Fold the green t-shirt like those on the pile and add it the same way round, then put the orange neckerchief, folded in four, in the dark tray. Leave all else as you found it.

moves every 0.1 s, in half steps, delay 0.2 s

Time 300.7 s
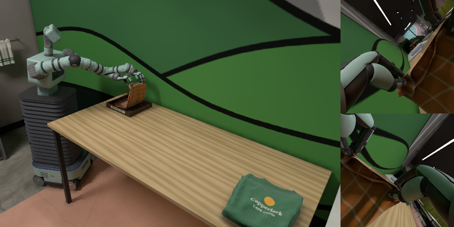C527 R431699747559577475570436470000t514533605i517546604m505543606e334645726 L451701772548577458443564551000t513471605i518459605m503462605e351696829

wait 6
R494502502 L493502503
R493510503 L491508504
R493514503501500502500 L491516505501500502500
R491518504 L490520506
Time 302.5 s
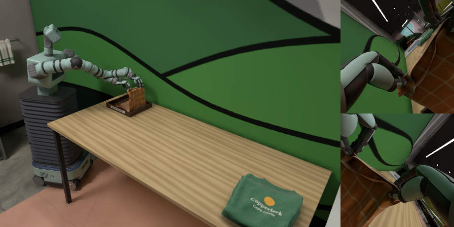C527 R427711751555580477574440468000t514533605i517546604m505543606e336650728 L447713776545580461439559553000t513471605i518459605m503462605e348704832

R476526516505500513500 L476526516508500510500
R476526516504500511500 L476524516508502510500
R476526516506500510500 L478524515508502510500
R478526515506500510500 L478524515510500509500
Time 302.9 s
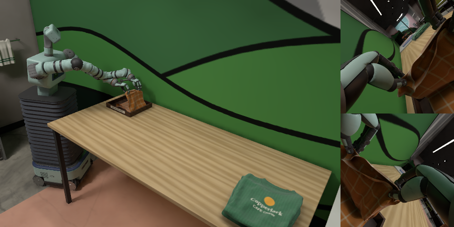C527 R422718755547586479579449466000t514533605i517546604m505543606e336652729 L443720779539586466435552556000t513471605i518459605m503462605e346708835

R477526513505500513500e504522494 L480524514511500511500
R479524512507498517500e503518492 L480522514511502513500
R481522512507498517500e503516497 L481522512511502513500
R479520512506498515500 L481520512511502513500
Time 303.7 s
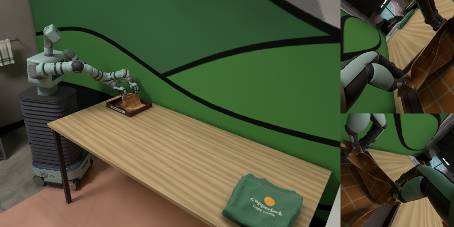C527 R414731762528595489588470464000t514533605i517546604m505543606e337657728 L435732786523595480430531564000t513471605i518459605m503462605e344712838

R488512507504498509500 L488510507507502508500
R490508506503498507500 L490508506507502506500
R493502503 L493502503503500503500
hold
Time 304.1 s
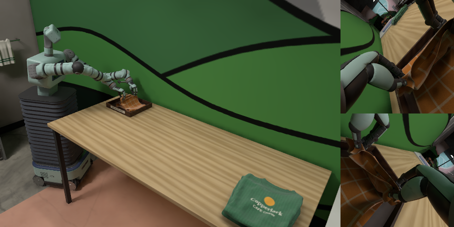C527 R411735764521597492591478465000t514533605i517546604m505543606e337659727 L432735788516597485429522567000t513471605i518459605m503462605e344713838

hold
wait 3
R497496497 L497494499
hold
R497496497
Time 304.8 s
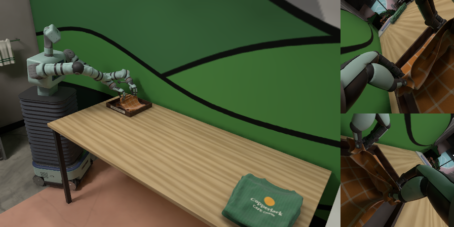C527 R410735765520598492591479465000t514533605i517546604m505543606e337659727 L432736788515598485429521567000t513471605i518459605m503462605e343713838

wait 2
R496502500 L494502502
R493506503 L493506503
R490508506 L491508505
R488510509 L490512508
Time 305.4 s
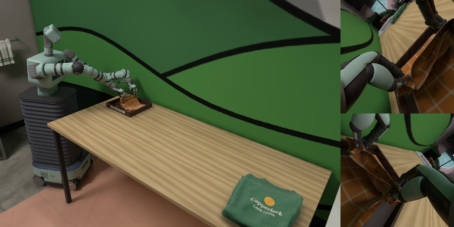C527 R410736764520598492591479465000t514533605i517546604m505543606e337659727 L431736788515598486429521567000t513471605i518459605m503462605e343713839

R488514509 L490514508
R487516510 L490514508
R486516508 L490518506
R488516507 L490518506
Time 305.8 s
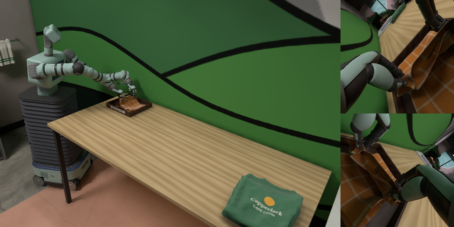C527 R408738766520598492591479465000t514533605i517546604m505543606e337661729 L430739790516598485429521567000t513471605i518459605m503462605e342715840

R488516507 L490518506
R488516507 L490516506
R487516505 L490514506
R489514504 L491514505
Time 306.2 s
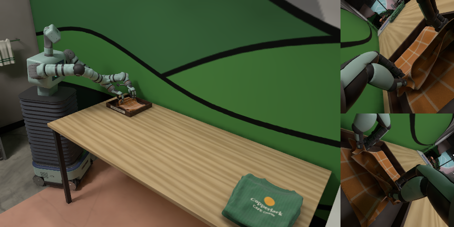C527 R406743768520598492591479465000t514533605i517546604m505543606e338663730 L428744791515598486429521567000t513471605i518459605m503462605e339718841

R491510504 L493512503
R493506503 L494508502
L496502501
R497498499
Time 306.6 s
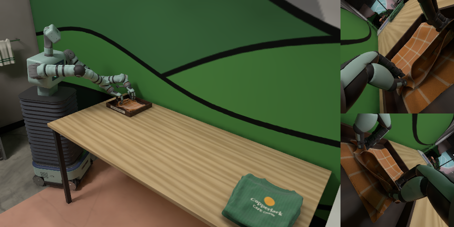C527 R404747770520598492591479465000t514533605i517546604m505543606e338666732 L427748792515598485429521567000t513471605i518459605m503462605e338720842

hold
hold
R494498500t501521491i500492497 L494496502t502478491m501506496
R492498501t500512495i500498499m499499498 L491498504t501487495i499506497m500498499
R491498504501500502500t499494499i501510501m499512499 L491498505503500501500t500503499i500488501m499488500
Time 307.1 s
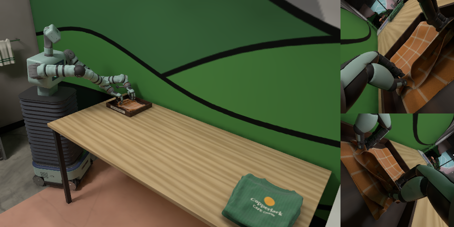C527 R404747770520598492591479465000t514532605i517546604m505543606e337666732 L427749793515598485429521567000t513471605i518459605m504462605e337721842

R491498504t499482500i501518501m499521500 L491496505t499514500i500479501m499478501
R491496504t499478500i501518501m500517499 L491496504t499518500i500477499m499477500
R491496504t499484500i500511500m500512499 L491498504t499514501i499484500
R491498505503500501500t500493500i500504500m500505500 L491498504t500506500
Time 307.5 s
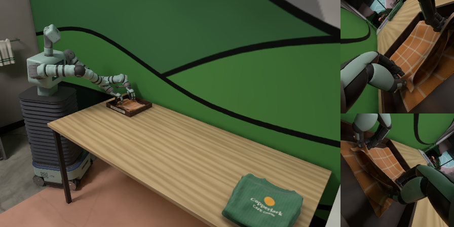C527 R402748771519598492591480465022t513523605i518559605m504558606e337666733 L425749794515598487429520567020t513478604i519445606m504446606e336722843

R493498505 L491498504501500502500i499498500
R493498503 L491498504
R491498504t500501500 L491496504
R491498504501500502500 L491496504
